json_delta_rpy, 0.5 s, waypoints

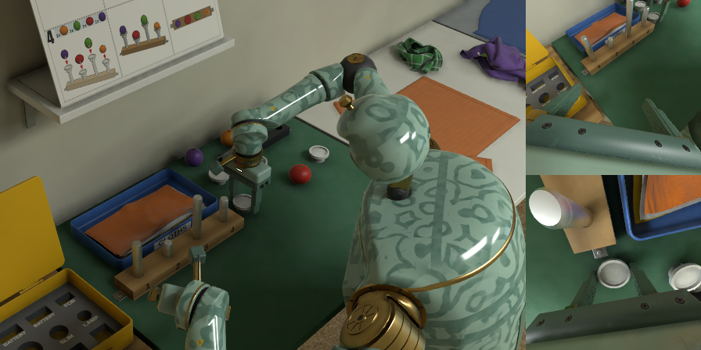R 468 -320 23, -1 0 -100, 88 -47 -1, 56. L 469 122 133, 34 -65 -68, -94 -22 -26, 110. Base. Camera 172 1055 1172, 15 -78 -60, -97 -24 7

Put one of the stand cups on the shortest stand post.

{"right": {"position": {"x": 0.9, "y": 0.5, "z": -0.3}, "rotation": {"roll": 0.1, "pitch": -0.3, "yaw": 0.3}, "grip": 0.37}, "left": {"position": {"x": 0.2, "y": 0.1, "z": -0.1}}, "base": {"forward": 0.1, "left": -0.1, "turn_left": 0.0}}
